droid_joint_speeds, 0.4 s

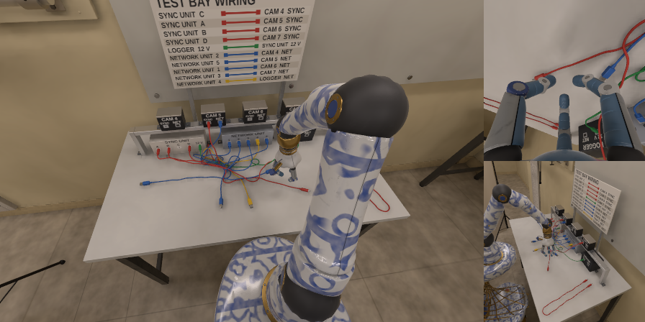R joints 24 24 17 117 -26 42 3, 455 -106 886, -1 -17 -99, 99 16 -3, 32, tips 0 -24 147, 21 12 147, -21 12 147. Torso joints 504. Base. Head -8 50. Camera 16 140 1524, 64 -9 -77, -14 -99 0

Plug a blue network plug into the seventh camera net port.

[-0.31, 0.24, 0.14, -0.38, -0.23, 0.15, -0.25, 0.78, 0.000, 0.000, 0.000, 0.000, 0.000, 0.000, 0.000, 0.000, 0.000, 0.000, 0.000, 0.000, 0.000, 0.00, 0.00]
